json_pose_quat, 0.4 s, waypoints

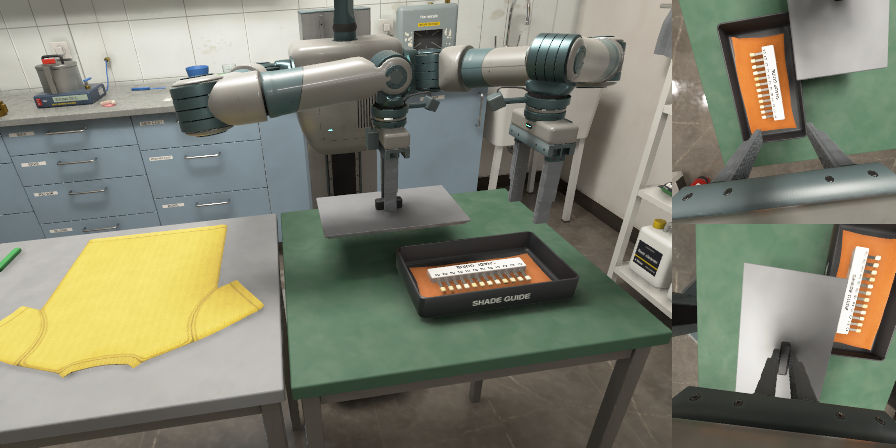R 521 -10 116, -1 0 -100, 100 -5 -1, 17. L 654 218 141, 0 -1 -100, -100 4 0, 80. Base. Camera 1315 -240 524, -87 13 -48, 17 98 -5
{"right": {"position": [0.521, -0.010, 0.116], "rotation": [0.001, -0.724, -0.690, 0.003], "gripper": 0.017}, "left": {"position": [0.654, 0.218, 0.141], "rotation": [0.002, 0.693, -0.721, 0.005], "gripper": 0.080}, "base": [0.000, 0.000, 0.000]}

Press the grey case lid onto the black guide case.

{"right": {"position": [0.588, 0.046, 0.116], "rotation": [-0.001, -0.723, -0.691, -0.002], "gripper": 0.000}, "left": {"position": [0.622, 0.325, 0.141], "rotation": [0.003, 0.693, -0.721, 0.002]}}
